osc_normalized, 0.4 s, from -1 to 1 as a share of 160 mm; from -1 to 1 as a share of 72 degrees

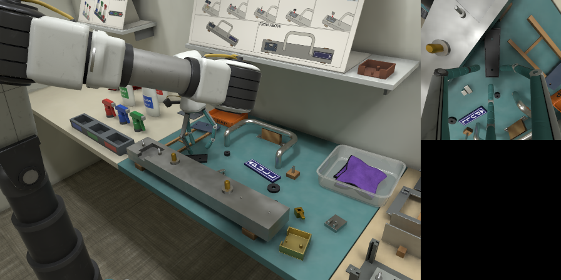R 519 -55 59, -1 0 -100, 99 15 -1, 55, tips 0 -36 199, 29 16 199, -29 16 199. Base. Camera -145 -763 672, 61 59 -52, 66 -75 -8

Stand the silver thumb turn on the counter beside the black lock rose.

[0.000, -0.001, -0.046, 0.000, 0.000, 0.000, 0.32, 0.000, 0.000, 0.000, 0.000, 0.000, 0.000, 0.000, 0.000, 0.000, 0.000, 0.000, 0.000]
